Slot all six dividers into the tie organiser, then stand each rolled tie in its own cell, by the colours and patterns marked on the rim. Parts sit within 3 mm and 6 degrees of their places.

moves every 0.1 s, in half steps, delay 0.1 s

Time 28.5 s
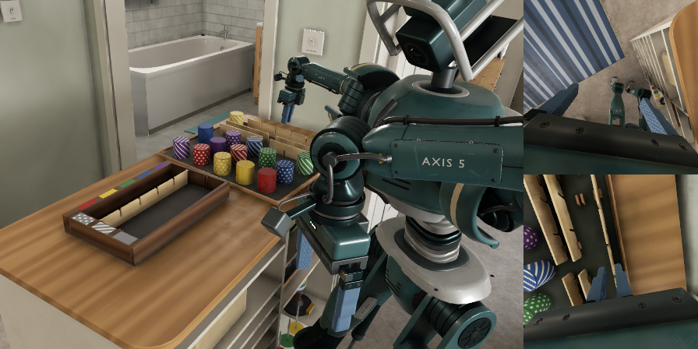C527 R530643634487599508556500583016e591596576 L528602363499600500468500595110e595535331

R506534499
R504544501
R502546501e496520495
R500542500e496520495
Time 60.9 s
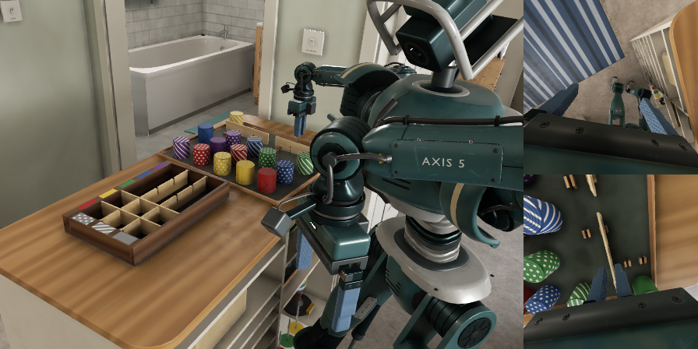C527 R541644604499600500556500583015e608582569 L528602363499600500468500595110e595535331

R494544501
R497544501
R498542499
R498536499e491492506
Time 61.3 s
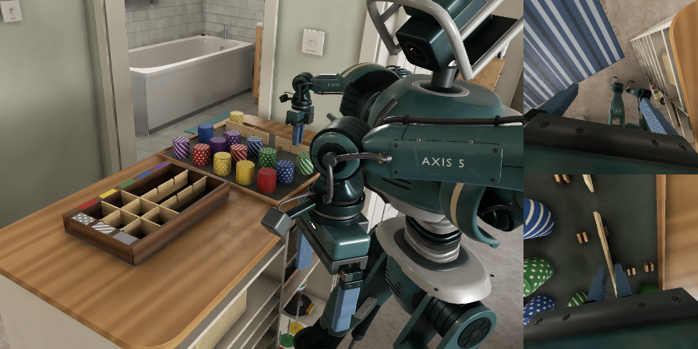C527 R540655604499600500556501583015e607585570 L528602363499600500468500595110e595535331

R500522500e494484506
hold
hold
R500498500500500500485
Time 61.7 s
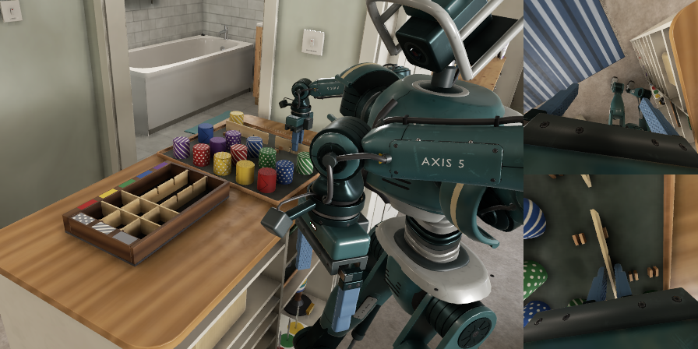C527 R540657604499600500557500582015e606583571 L528602363499600500468500595110e595535331

hold
hold
hold
hold
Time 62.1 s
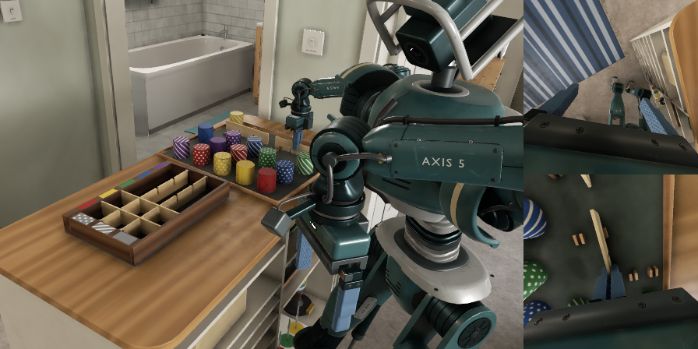C527 R540656604499600500557500582003e606582571 L528602363499600500468500595110e595535331

hold
R500478500
R500456500
R500434500e507478497
R497420498e507476497
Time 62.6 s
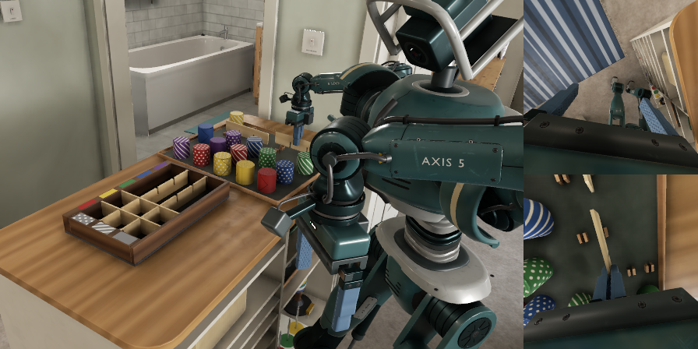C527 R540648604499600500557500582003e607579570 L528602363499600500468500595110e595535331

R482422483e500476500 Le499498502
R466434465e488480507
R439462440500498500500e473488516
R421486424500496500500e452494526
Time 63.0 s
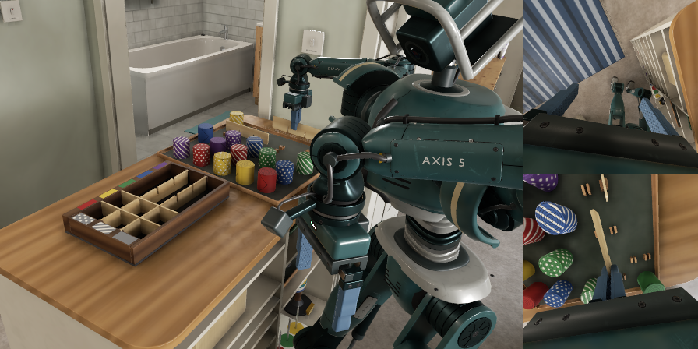C527 R533634597499600500556500583003e605575572 L528602363499600499468500595110e595534331

R412500415e442498529
R411500417e431504531
R412500415500498500500e421506529
R411500414e412502528
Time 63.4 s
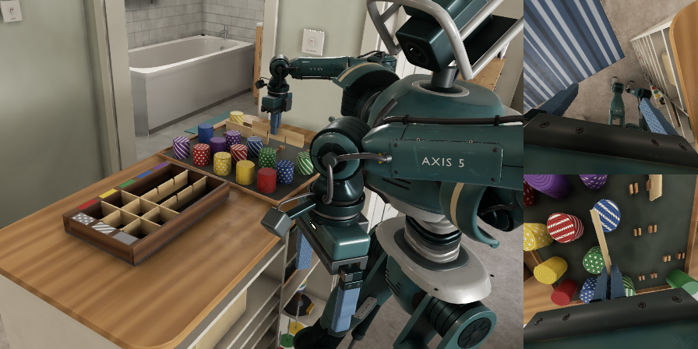C527 R512634576500600501554500584003e590575578 L528602363499600500468500595110e595534331

R412502415499498502500e406504522
R411498417499498502500e400504517
R412500415500496500500
R412500415
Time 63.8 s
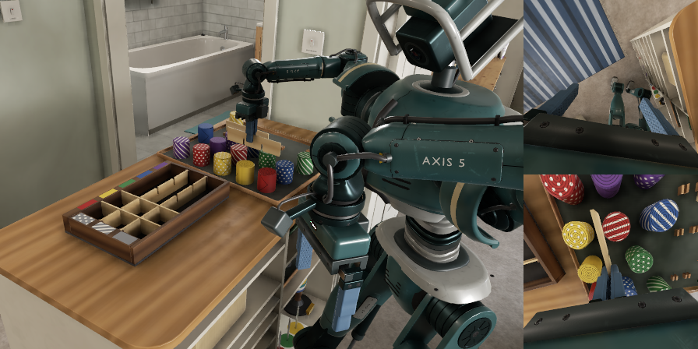C527 R493634557500600500553500585003e568576582 L528602363499600499468500595110e595534331

R414502416499498502500
R413500418499498502500
R414500416
R412500415500498500500
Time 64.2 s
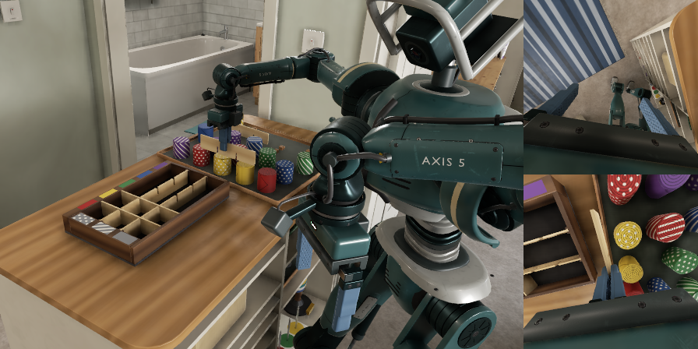C527 R474634539500600500552500586003e543577578 L528602363499600499468500595110e595534331

R412498415
R412498415499496502500
R414500416e400502438
R412502415e405500430
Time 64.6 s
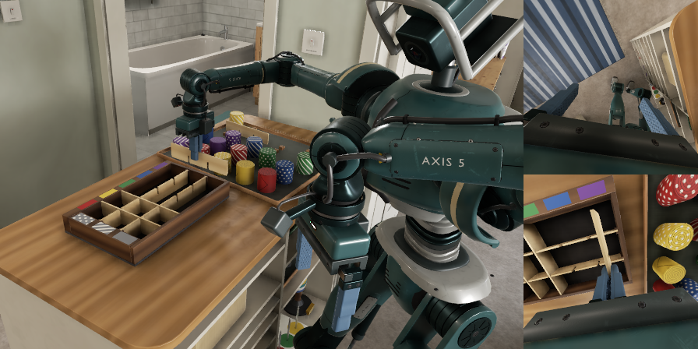C527 R458634523500600500550500587003e520578567 L528602363499600499468500595110e595534331

R420510422502498501500e420500430
R432522436
R456532461499498502500
R483536486
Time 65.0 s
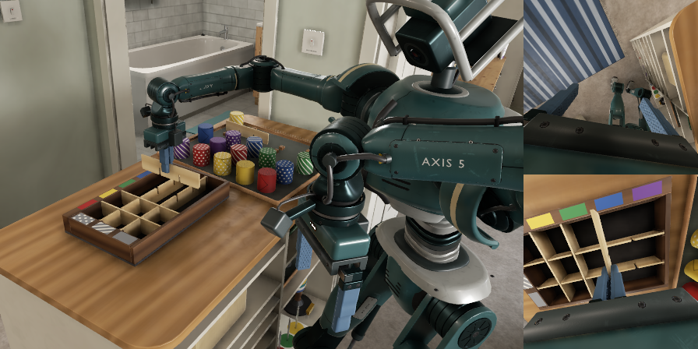C527 R444638509500600500549500587003e506579553 L528602363499600500468500595110e595535331

R498524499
hold
R500500500
hold
R500500500
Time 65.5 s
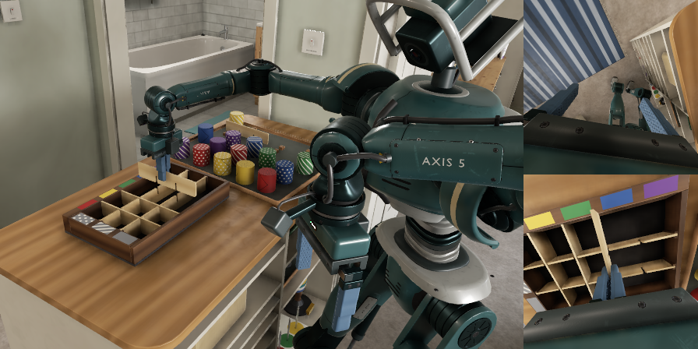C527 R444641509499600500549500587003e506580553 L528602363499600500468500595110e595535331

R500506500
R499514502
R499518502
R500518500
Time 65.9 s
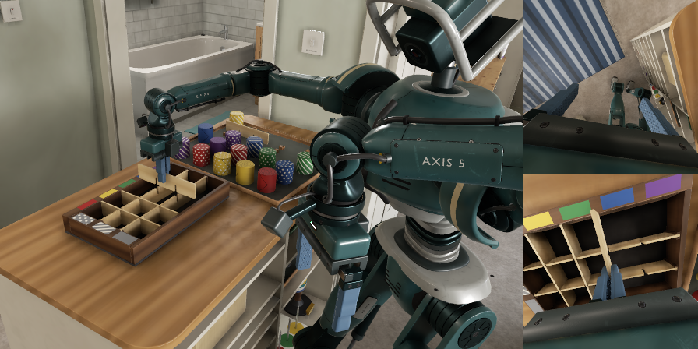C527 R443644509499600500549500587003e506581552 L528602363499600500468500595110e595535331

R500518500
R500520500
R500528500
R500534500
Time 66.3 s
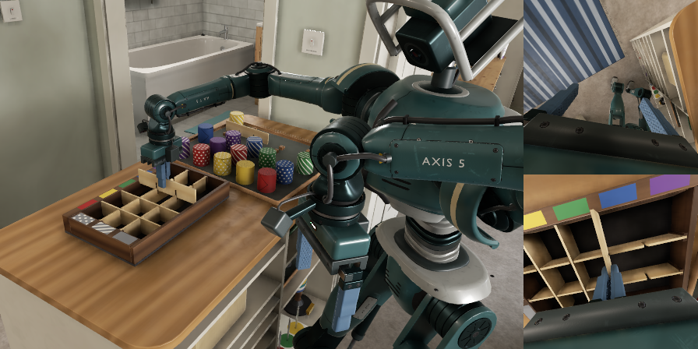C527 R443649509500600500549500587003e505583552 L528602363499600500468500595110e595535331

R500536500
R500532500
R500526500
R500518500
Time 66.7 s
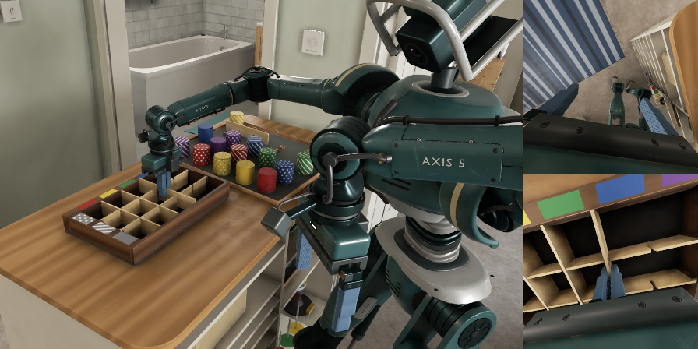C527 R443655509500600500549500587003e505585551 L528602363499600500468500595110e595535331

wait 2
R500502500
hold
R500502500500500500513
hold
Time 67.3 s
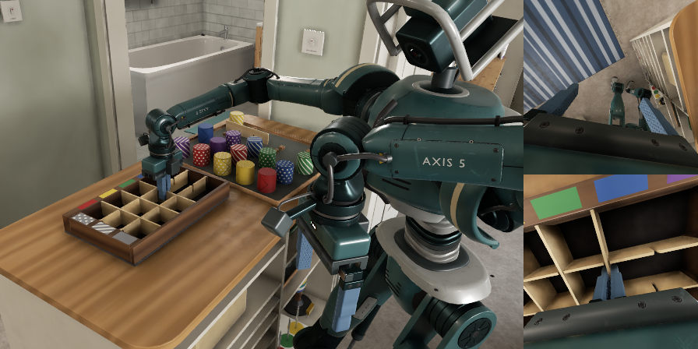C527 R443656509499600500549501587010e505586551 L528602363499600500468500595110e595535331

hold
hold
hold
hold
R500476500
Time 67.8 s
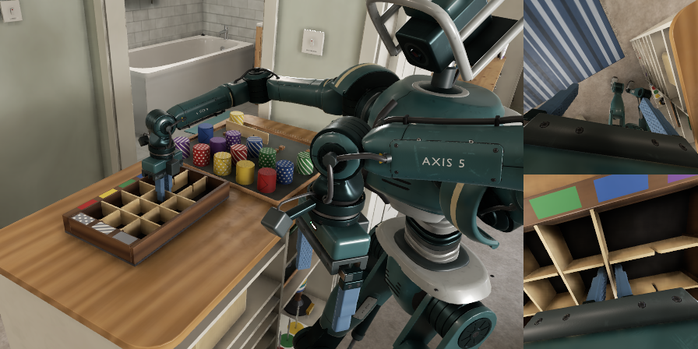C527 R443656509500600500549500587016e505586551 L528602363499600500468500595110e595535331

R502452501
R504428508
R508416520502500501500
R519422551502502504500
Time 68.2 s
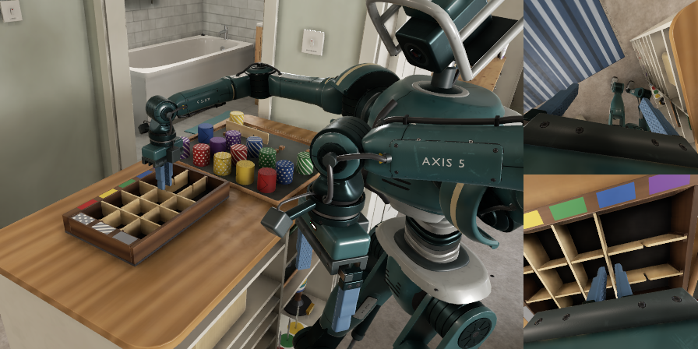C527 R445640512498600500549500587016e507581554 L528602363499600500468500595110e595535331

R532442582502502504500
R541470604504502505500
R546490615504502505500
R547500620504502505500
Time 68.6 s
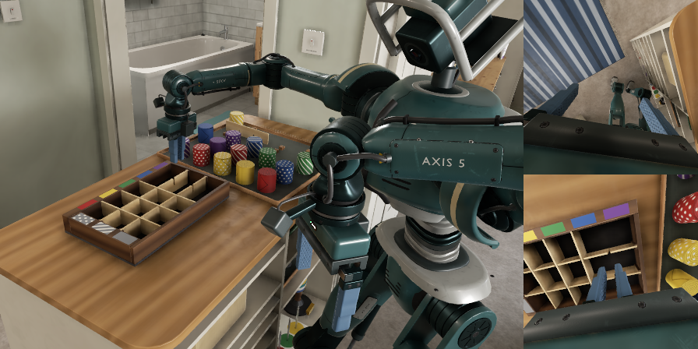C527 R453635535494600503551501586016e521578567 L528602363499600500468500595110e595535331

R549502621503502507500
R547502620504502508500
R547500620506502506500
R547500620506502506500
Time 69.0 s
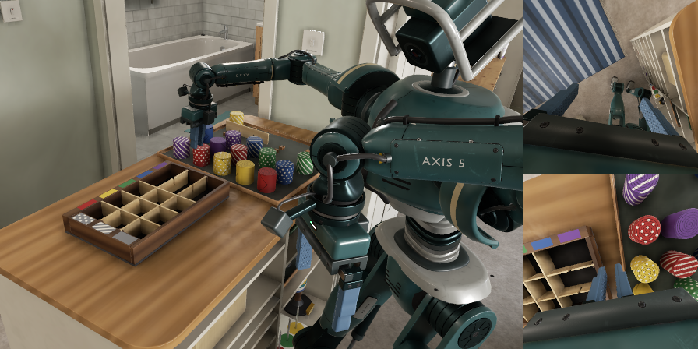C527 R463635561489599506552501586016e540577577 L528602363499600500468500595110e595535331

R547500620506504506500
R547500620506504506500e574498518
R548500619504502505500e568502514
R548500619503502507500e559502508
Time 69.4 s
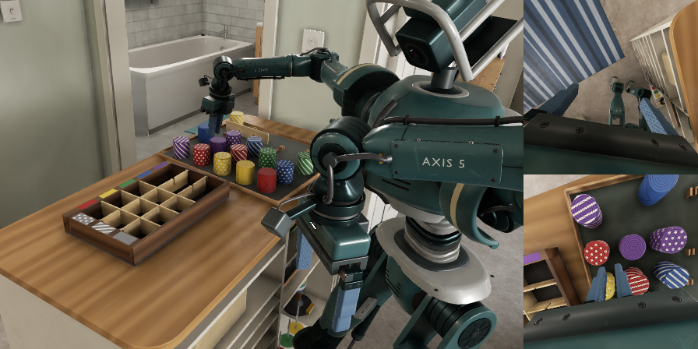C527 R473635587485598509553501585016e556576581 L528602363499600500468500595110e595535331

R547500620504502508500e554498505
R547500620506502506500e544500503
R547500618506502506500e533502501
R547502620506504506500e526504501
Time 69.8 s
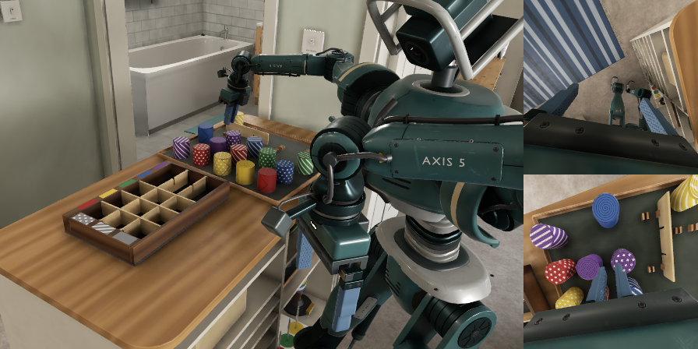C527 R482635609480597512555501584016e566576582 L528602363499600500468500595110e595534331

R547502620504504508500
R544508611504502508500
R539518596506502506500
R522530560
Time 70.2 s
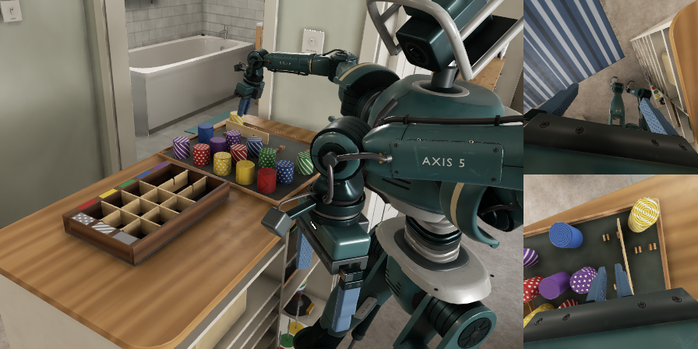C527 R492637634475596515556501583016e567578582 L528602363499600500468500595110e595534331

R509536526
R501524506
R499508502
hold
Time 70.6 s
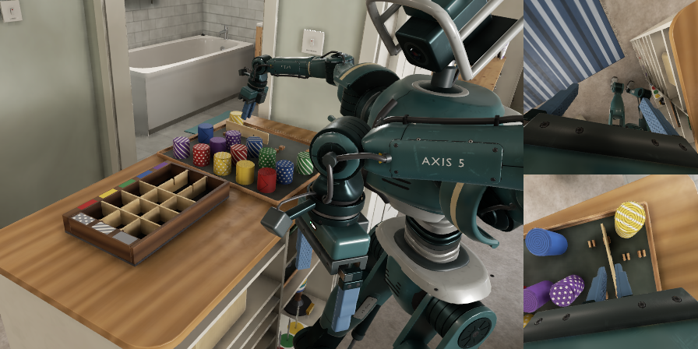C527 R493642637475595516557501582016e565578582 L528602363499600500468500595110e595534331

hold
R499518497
R499536497
R499546497
R498546499e491516499
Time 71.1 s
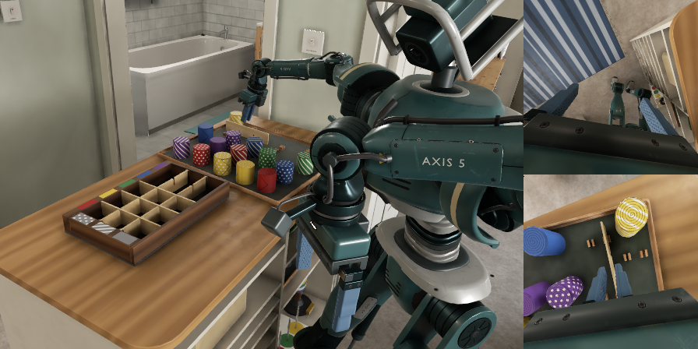C527 R492647637475595516557500582016e564579582 L528602363499600500468500595110e595534331

R500542500
R500534500
R500520500
hold
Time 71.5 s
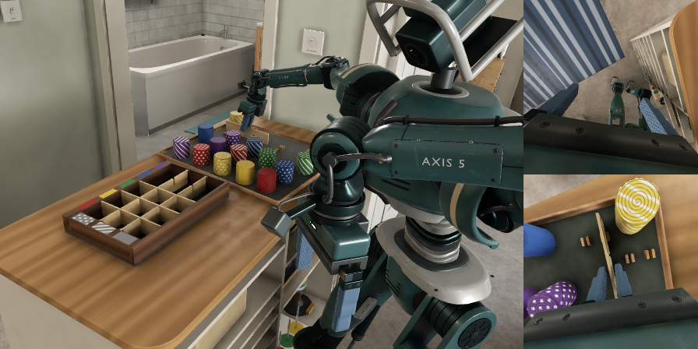C527 R492655637475595517557500582016e562582582 L528602363499600500468500595110e595535331

hold
R501500498500500500484
hold
hold
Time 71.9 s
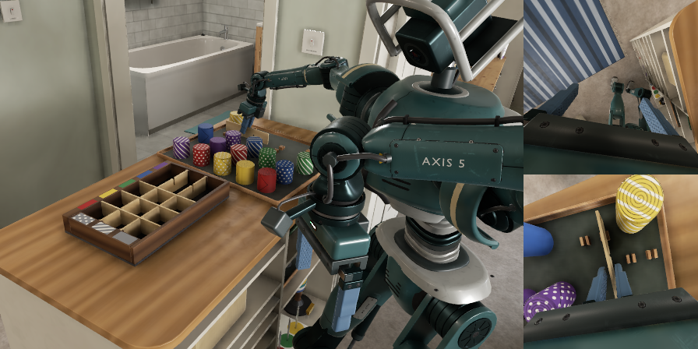C527 R493655637475595517557500582004e562582582 L528602363499600500468500595110e595535331

hold
hold
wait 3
R500478500
R500456500
